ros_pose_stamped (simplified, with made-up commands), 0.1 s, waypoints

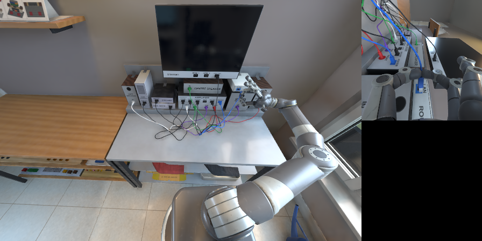R 661 -267 245, 38 92 6, -2 -6 100, 0, tips 0 -13 159, 30 95 176, 0 8 160, -30 105 172. Base. Camera 19 153 713, 68 -3 -74, -4 -100 0
pose: {position: {x: 0.6612, y: -0.2666, z: 0.2445}, orientation: {x: 0.135, y: 0.672, z: 0.715, w: 0.138}}
gripper: {position: 0.0000}
thumb: {thumb_x: 0.0000, thumb_y: -0.0128, thumb_z: 0.1589}
index: {index_x: 0.0303, index_y: 0.0948, index_z: 0.1762}
middle: {middle_x: 0.0000, middle_y: 0.0081, middle_z: 0.1600}
ring: {ring_x: -0.0303, ring_y: 0.1054, ring_z: 0.1720}
base: {forward: 0.0000, left: 0.0000, turn_left: 0.000}

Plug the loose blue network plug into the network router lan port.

pose: {position: {x: 0.6653, y: -0.2648, z: 0.2425}, orientation: {x: 0.115, y: 0.662, z: 0.730, w: 0.123}}
gripper: {position: 0.0004}
thumb: {thumb_x: 0.0000, thumb_y: 0.0013, thumb_z: 0.1495}
index: {index_x: 0.0303, index_y: 0.0945, index_z: 0.1763}
middle: {middle_x: 0.0000, middle_y: -0.0125, middle_z: 0.1462}
ring: {ring_x: -0.0303, ring_y: 0.1087, ring_z: 0.1697}
base: {forward: 0.0001, left: 0.0000, turn_left: -0.001}
